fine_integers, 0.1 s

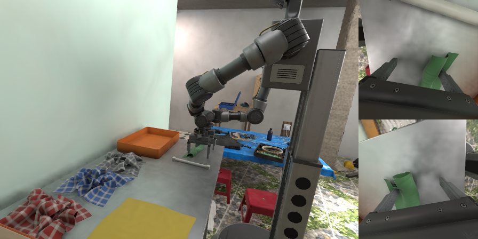R 408 -117 16, -4 0 -100, -100 -4 4, 105. L 406 44 16, -5 -1 -100, 100 4 -5, 104. Base. Camera 143 1082 452, 35 -91 -21, -92 -38 8
40817,-11727,1581,22419,-21596,-492,10503,40635,4417,1643,-21603,-22422,569,10446,0,0,0

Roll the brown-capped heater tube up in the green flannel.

40838,-11877,1667,22362,-21553,-596,10516,40650,4519,1730,-21589,-22409,650,10456,1,0,2
